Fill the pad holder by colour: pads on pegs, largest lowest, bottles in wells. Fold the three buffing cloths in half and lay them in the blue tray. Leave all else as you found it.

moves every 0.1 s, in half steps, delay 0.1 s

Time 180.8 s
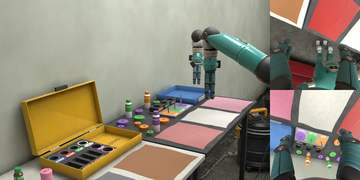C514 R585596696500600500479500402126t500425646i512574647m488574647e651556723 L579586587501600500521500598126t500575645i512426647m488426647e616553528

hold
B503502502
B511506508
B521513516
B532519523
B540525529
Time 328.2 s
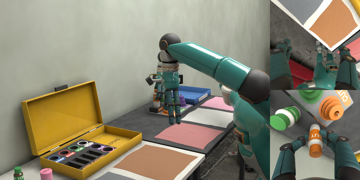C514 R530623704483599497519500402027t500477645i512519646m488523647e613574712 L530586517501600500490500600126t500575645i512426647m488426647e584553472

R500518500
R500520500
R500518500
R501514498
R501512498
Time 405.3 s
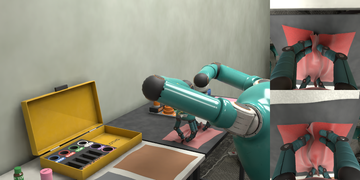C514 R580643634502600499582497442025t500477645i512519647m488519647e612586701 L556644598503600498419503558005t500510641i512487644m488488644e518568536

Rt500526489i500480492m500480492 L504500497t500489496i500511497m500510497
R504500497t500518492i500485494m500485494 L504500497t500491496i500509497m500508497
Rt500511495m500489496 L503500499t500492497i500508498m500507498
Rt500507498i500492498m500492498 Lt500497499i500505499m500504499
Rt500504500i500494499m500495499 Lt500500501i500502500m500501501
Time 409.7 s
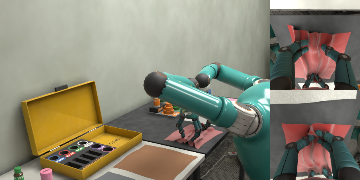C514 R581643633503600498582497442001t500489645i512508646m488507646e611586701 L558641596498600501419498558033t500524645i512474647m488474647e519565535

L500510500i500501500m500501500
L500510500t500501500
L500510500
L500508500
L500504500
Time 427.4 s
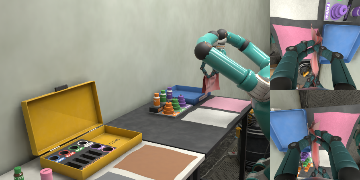C514 R630600771493600505583509446000t500493646i512506647m488505647e686565816 L608600734493600505417491554000t500505642i512491645m488491645e586553661

hold
hold
hold
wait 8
R491500509 L492500507
R482500518502500501500 L482500518501500503500
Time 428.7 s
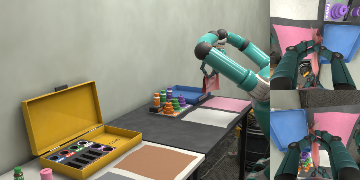C514 R630600771493600505583509446000t500493646i512506647m488505647e686565816 L608600734493600505417491554000t500505642i512491645m488491645e586553661

R470502528501500503500 L470500528
R462500535503500504500 L462500537501500503500
R457500541503500504500 L457500541503500504500
R456500543502500505500 L454500542503500504500
R453502544502500505500 L453502541503500504500
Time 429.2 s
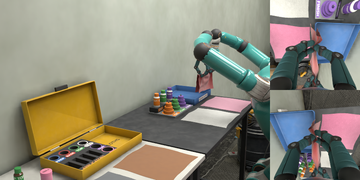C514 R621600780491599506583511446000t500493646i512506647m488505647e684567816 L598600743490599507417488554000t500505642i512491645m488491645e586555667

R452502543503500504500 L452502543503500504500
R448502541503500504500 L450502542502500505500
R448502537504500504500 L450502538502500505500
R448504537504500504500 L448502537504500504500
R448504537504500506500 L446504536504500504500
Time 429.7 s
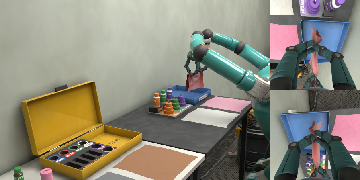C514 R607601790488599509583515446000t500493646i512506647m488505647e679570814 L585601754487599508417485554000t500505642i512491645m488491645e587558675

R446504536 L446506536503500504500
R448504537503500504500 L448504537503500504500
R448504537503500504500e471500481 L448502537503500504500
R448504537504500504500e471496479 L446504536502500505500
R447502534 L449504535502500505500
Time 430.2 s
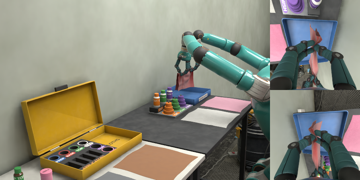C514 R593602801484598510582519446000t500493646i512506647m488505647e671571810 L570602764484598510418481554000t500505642i512491645m488491645e588562684

R446502536503500504500 L449504535504500504500
R449504535502500505500 L449504535
R452506534504502506500 L449504535503500504500
R455510531504502504500 L455508531502500505500
R462512528504500504500 L462514528504500506500
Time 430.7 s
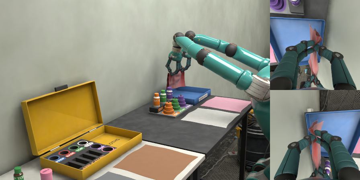C514 R579603810481597512581522446000t500493646i512506647m488505647e661571802 L556603773482598512419478554000t500505642i512491645m488491645e595567699

R470518521 L470520521504500506500
R477526515503500504500 L477524515
R484528510503500504500 L483526512503498504500e508518515
R493526505503500504500 L491526509
R496520503503500504500 L495520502501500503500
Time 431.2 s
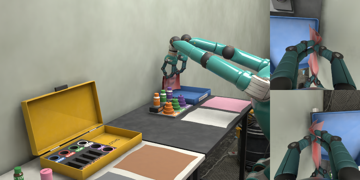C514 R572609814478597514581526447000t500493646i512506647m488505647e655574797 L549609778478596514419474553000t500505642i512491645m488491645e603573710

R499516502 L497516501501500503500
hold
R500504500
L500500500
hold
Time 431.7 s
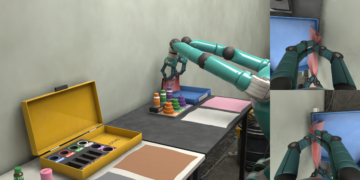C514 R572612815477596515580527447000t500493646i512506647m488505647e656576799 L549612778477596515419473553000t500505642i512491645m488491645e599573706

hold
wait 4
R501510498501500503500 L502510501502500501500
R504520497 L504520497
R509526496 L507528495501500503500
R511526492501500503500 L510528494
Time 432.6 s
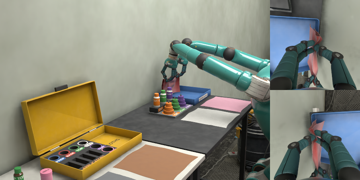C514 R572615814476596516580529447000t500493646i512506647m488505647e658578801 L549615777476596515420472552000t500505642i512491645m488491645e595573703

R514528489503500504500 L514526489503500504500
R517528488504500506500 L517526488504500504500
R520526487504500506500 L520526487504500504500
R521524488503500504500 L521526486504502504500
R521524486503500504500 L521524486504502504500
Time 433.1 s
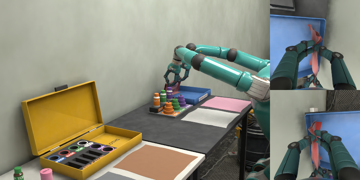C514 R577622811472594519579534448000t500493646i512506647m488505647e665581809 L554622775472594518421467551000t500505642i512491645m488491645e588572692

R521526486502500505500 L521524486503500504500
R521524486502500505500 L520522487503500504500
R521522488503500504500 L520522487503500504500
R521522486503500504500 L521524486503500504500
R521522486503500504500 L522524487503500504500
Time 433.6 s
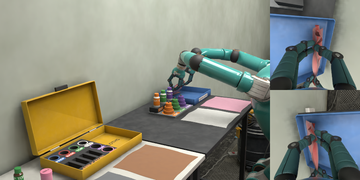C514 R582629808468592521577539449000t500493646i512506647m488505647e672583815 L559629771468592521423462551000t500505642i512491645m488491645e583572684

R521522486503500504500 L521522486502500505500
R522524487502500505500 L521522486502500505500
R523522485502500505500 L521522486504500504500
R523520485503500504500 L522522487504500504500
R521520486503500504500 L523520485503500504500i500505498
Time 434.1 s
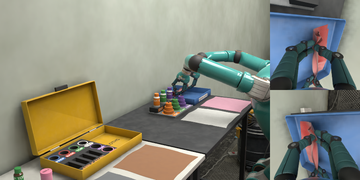C514 R588634804464590524575543450000t500493646i512506647m488505647e677585818 L565635767464590524425457549000t500505642i512491645m488491645e581572680

R521518486 L521516486501500503500
R520514487501500503500e513494504 L520512487
R517510488e512494504 L517510488e499496493
R513506491 L513506491500500500500
R510502494 L510502494
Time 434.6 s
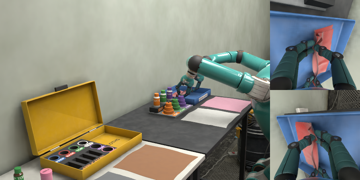C514 R593638800462589525574546451000t500493646i512506647m488505647e681586820 L570638763462589525425455549000t500505642i512491645m488491645e580572677

R506504496
hold
R500500500
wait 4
R503500499t500510495i500492496m500492496 L504500497t500497499i500504499m500502500
R504500496t500500497i500501498m500501498 L506502496t500505501i500497500m500497501
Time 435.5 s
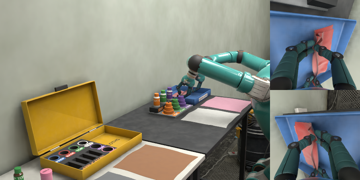C514 R594639800462589525574545451000t500493646i512506647m488505647e682586821 L571639763462589525425455549000t500505643i512491645m488491645e580571676

R507500495t500489499i500512499m500512499 L506502496t500514502i500490501m500490501
R507502495t500485500i500515500m500516500 L507502495t500516503i500488502m500488502
R509502496i500514501m500515501 L508500493t500512502i500490501m500491501
R510502494i500507501m500508501 L510500494
R510500494m500503500 L512500495i500498500
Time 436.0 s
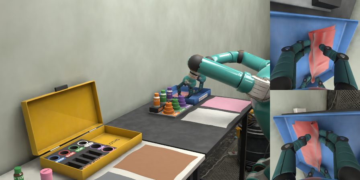C514 R596639799462589525574546451024t500479645i512520646m488520647e683586821 L574639761462589525425455549023t500521645i512480647m488480646e580571676

R511500492 L512502495
R513500493 L513502493
R513502491 L513500491
R513500491 L513498491
R513500493 L511498492
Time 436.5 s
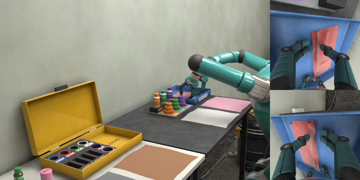C514 R600639796462589525574546451026t500478645i512521647m488521647e684586822 L577639759462589525425455549026t500522646i512479647m488479646e580570675

R510498494 L510498494
R507494495 L507494495
R504484497499500497500 L504486497498500499500
R501476498496500494500 L503476499497500496500
R502464496496500491500 L504464497495500493500
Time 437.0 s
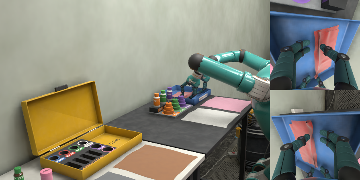C514 R602637795463590524575544451026t500478645i512521647m488521647e685585822 L579637758463590524425455549026t500522646i512479647m488479646e580569674

R504456496494500490500t500496500i500504500m500504500 L504454496494500490500t500504500i500496500m500496500
R507450495492500489500t500488500i500512500m500512500 L507450495493500487500t500512500i500488500m500488500
R512450495491500487500 L510450494491500487500e511478501
R513450491491500487500 L513452491491500487500e512476499
R514454489491500487500 L516454490491500487500
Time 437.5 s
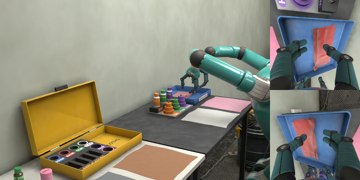C514 R604625793472594518579533448047t500467646i512531647m488531647e684580820 L581625756472594518421467552046t500532646i512469647m488469647e582564673

R513458491493500487500 L513458491491500487500
R513464493494500490500 L513464493492500489500
R510472494495500493500 L510472494495500493500
R507480495496500494500 L509478496496500494500
R504488497 L504488497
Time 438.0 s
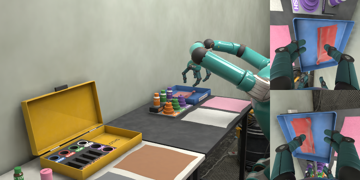C514 R607615791481597512581522446050t500466645i512533647m488533647e683575818 L585615754482598512418478554049t500534646i512467647m488467647e584561673

hold
hold
hold
R511500492499500497500t500496500i500504500m500504500e504494500 L511502492498500499500t500504500i500496500m500496500
R525502481497500496500e513490502 L522502482497500496500
R538502472496502496500 L536500473497502496500
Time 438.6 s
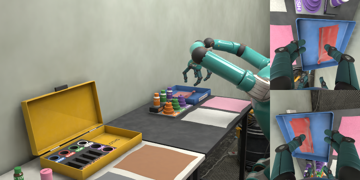C514 R609614790483598511582520446053t500464645i512534647m488535647e682574818 L587614753483598511418480554053t500536646i512465647m488466646e584560673

R546502467495502493500 L544502466496502494500
R554502460495502493500 L553502462495502493500
R557502457496502491500 L555502458493502492500
R557502457494502490500 L556504459494502490500
R559504458494502490500 L557506457494502490500e501490480
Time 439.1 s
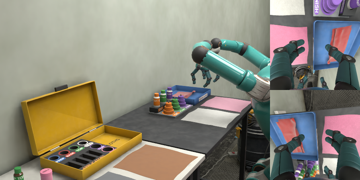C514 R623615780489599508582513444057t500462645i512536647m488537647e687573819 L600615743489599507418487556057t500538646i512463647m488464646e584559668

R559508458494502490500 L556508459494502490500
R559512458493502492500 L556512459494502490500
R556518459493502492500 L555518461495502493500
R556522459495502493500e514496503 L555524462495502493500
R553526462495502493500e513496502 L552526463495502493500
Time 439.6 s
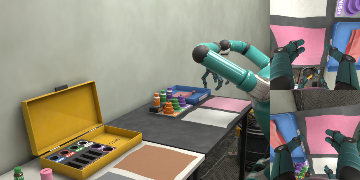C514 R639618768497600502581504442057t500462645i512536647m488537647e691572820 L616618732497600502418496558057t500538646i512463647m488464646e584557664

R551530465495502493500 L548530466495502493500
R544534471496500494500 L540534473496502494500
R536536473496500496500 L534538477
R525538481 L524538483497500496500e500504509
R520538487 L517538488
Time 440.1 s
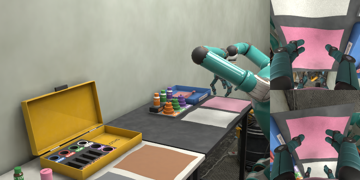C514 R651627760501600499581498441057t500462645i512536647m488537647e693573821 L627627724501600499419502559057t500538646i512463647m488464646e583559664

R511536492 L510534494
R506532496 L504532496
R503526499 L501524498
R501518498 L500518500
R501510498 L500510500
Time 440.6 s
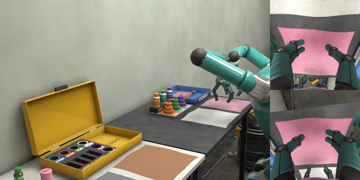C514 R654635758502600499581498441057t500462645i512536647m488537647e692577822 L629635722502600498419503559057t500538646i512463647m488464646e582561666

R500504500 L500504500
hold
hold
R501508503 L501508503502502501500
R503516504500502500500 L500516504
R503520504 L500522504
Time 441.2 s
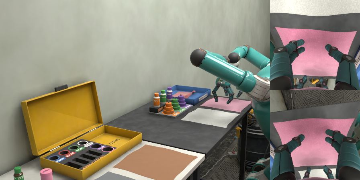C514 R654637759502600499581498441057t500462645i512536647m488537647e692578823 L629637723502600499420502559057t500538646i512463647m488464646e582562667

R503520504 L502522505
R501520503 L501518503
R500516500 L500514500499500502500
R500512500 L500512500
R500510500 L500510500
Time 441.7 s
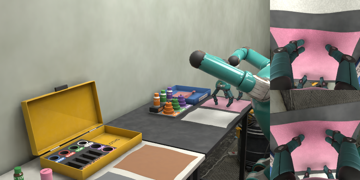C514 R654642759502600499580498440057t500462645i512536647m488537647e692580823 L629642724501600499420502560057t500538646i512463647m488464646e581564670

R500508500 L500508500
L500506500
R500504500 L500504500
hold
Lt500501500
hold
Ri500501500
L500502500
Rt500501500i500499500m500499500 Lt500499500
R503502499t500505500i500496500m500496500 L501502498t500495500i500504500m500504500
R504502497t500509499i500493499m500493499 L504502497t500491499i500507499m500507499
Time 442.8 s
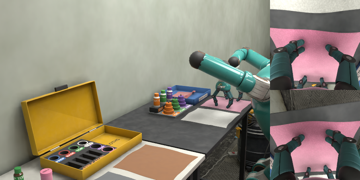C514 R654643759501600499580498440057t500462645i512537647m488536647e692581823 L629644724501600499420502560057t500538645i512464647m488464646e581565670

R504502496t500512498i500491498m500491498 L504502496t500488498i500509499m500509499
R504502496t500512498i500491499m500492499 L504502496t500488498i500509499m500509499
R506502496t500511498i500492499m500492499 L504502497t500489498i500508499m500508499
R504500497t500508499i500493500m500493500 L505500498t500492499i500507499m500507499
R504500497i500495500
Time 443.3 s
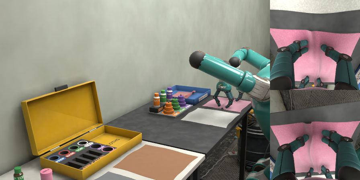C514 R655644758502600499580498440032t500476643i512525645m488525645e692581823 L630644723501600499420502559032t500523643i512475645m488475645e581565670

R504500497t500502500 L504500497t500499500i500503500m500503500
R504500497t500493502i500504501m500505501e494524504 L504500497t500502501i500500501m500500501
R504498497t500495502i500503501m500503501e484556505 L504500497t500504502i500499501m500498501
R504500497t500496502e475584505 L504500497t500505502i500497501m500497501e500500500
R504502497t500501501i500499501m500498501e469598500 L504500497t500503501i500498501m500498501e504494502
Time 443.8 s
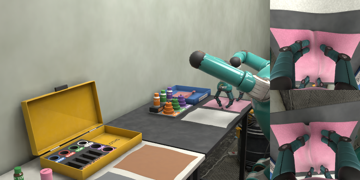C514 R656643758502600499580498440033t500475645i512524646m488525646e690587824 L631644722501600499420502560028t500523644i512478646m488477646e581565671

R504502497t500503500i500498500m500498500e468602493 L504500497t500498500i500502500m500502500
R504502497t500503500m500498500e467598486 L504502497t500493498i500506499m500506499
R504502497e466592478 L504502497t500490497i500508498m500508498
R504502496t500506498i500496499m500496499e470580476 L504500497t500491497i500507498
R504500497t500502500i500499500m500499500e479550480 L504500497t500493499i500506499m500506499
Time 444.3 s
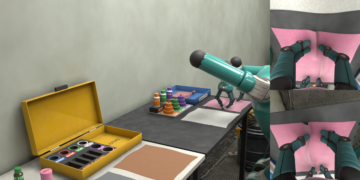C514 R657643757501600498580498440030t500476645i512523646m488523646e682612822 L632644721501600499420502559018t500517643i512482645m488482645e581564671

R503500499t500503500i500498500m500498500 L504500497
R504498500499502497500t500501501i500498501m500498501 L504500497t500496500i500504500m500504500
R504496500t500504501i500496501m500496501 L504500497t500504503i500498502m500498502
Rt500504500i500496500m500495500 L504500497i500497502
Rt500502500i500498500m500498500 L504500497t500500501i500500501m500500501
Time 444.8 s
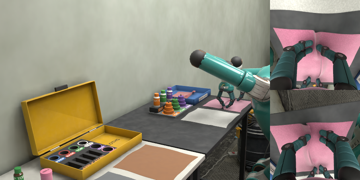C514 R658643757502600498580497440021t500481646i512519647m488519647e680618820 L633644721501600499420502560010t500513644i512486645m488486645e582564671

Rt500504499i500496499m500496499 Lt500502501i500499501m500499501
Rt500502500i500497500m500497500 Lt500497499i500503499m500503499
Rt500503499i500497499m500497499 Lt500493497i500506498m500506498
Rt500501500i500499500m500499500 Lt500491497i500507498m500507498
Lt500494498
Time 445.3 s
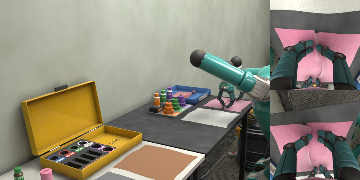C514 R658643757503600498580497440013t500485645i512515646m488514646e680618820 L634644720501600499420502560004t500510643i512489645m488489645e582564671

Lt500507503i500495502m500496502
Lt500509504
Lt500508503i500495502
Li500497501m500497501
Lt500504502m500497501
Lt500504502i500498501
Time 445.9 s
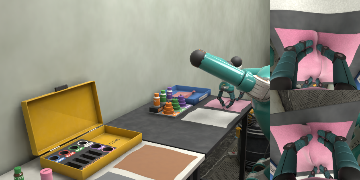C514 R658643757503600498580497440013t500485645i512515646m488514646e680618820 L634644720501600499420502560010t500514645i512486646m488487646e582564671

R500498500t500498500i500502500m500502500 L500498500t500507502i500496501m500495501
R497492501e502484505 L497492501
R496488503t500492500i500508500m500508500e504474506 L496488503t500512500i500493500m500493500
R496488503501500503500t500487500i500513500m500513500e505474507 L496488504502500501500t500514499i500486500m500487500
R496492504e508476506 L493490505t500510499
R493494505e508478506 L493494505501500503500t500506500
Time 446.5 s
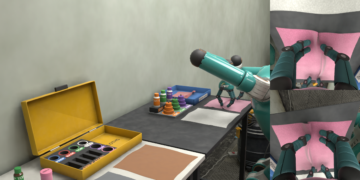C514 R657641757502600498580498440027t500477645i512522646m488521646e681614821 L633642721501600499420501560030t500526646i512478647m488478647e582563670

R493498505502500501500e506480505 L493498505501500503500t500502500
R493500505e506482505 L492502507
R493502505501500503500e509486504 L492504507502500501500
R493506505501500503500e511488505 L493506505504500502500
R496508504e511486505 L496506503
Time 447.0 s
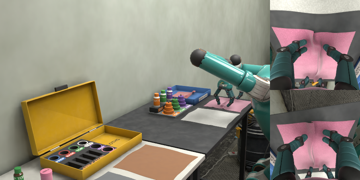C514 R655640759500600499580499440041t500471645i512529646m488528647e683609822 L631641722499600500420499560044t500531646i512470647m488470647e582563670

R499508502e511486505 L497508501
R500508500e509488504 L500508500
R500508500e509486504 L500508500
R500506500e507488504 L500506500
Re505488503 L500504500
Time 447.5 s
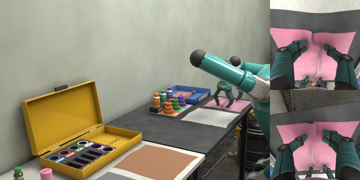C514 R655642759500600500580500440041t500471645i512529646m488528647e685605824 L630643723499600501420498560044t500532646i512470647m488470647e582564670

R500502500e507484504
Re507484504
hold
Lm500499500
hold
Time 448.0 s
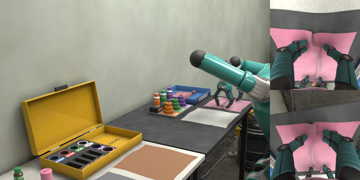C514 R655643759500600500580500440041t500471645i512529646m488528647e687602824 L630643723499600501420498560044t500532646i512470647m488471647e581564670

hold
R502502496504498502500e478546491
R502506496e463592479
R501506498501500503500e476576481
Lt500499500i500501500m500500499
R497504501t500503500i500498500m500498500 L499502502t500496499i500503499m500503499
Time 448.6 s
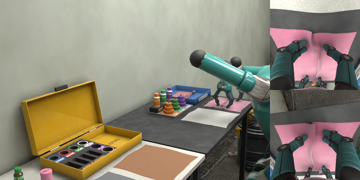C514 R655643759499600501580502440041t500471645i512528646m488528646e682614821 L630643723499600501420498560044t500532646i512470647m488470647e581564670

R496504503e506486505 L496502503t500497500i500504500m500503500
Rt500502500i500499500m500499500e508478506 L494502504t500498500i500502500m500501501
R494504504t500504499i500496500m500495500e508480506 L494500504t500495499i500506499m500504500
R493504505t500503500m500496500e507482504 L494502504t500497500i500505500m500504500
R493504505t500504500m500500501e510484507 L496502504t500496500i500505500m500505500
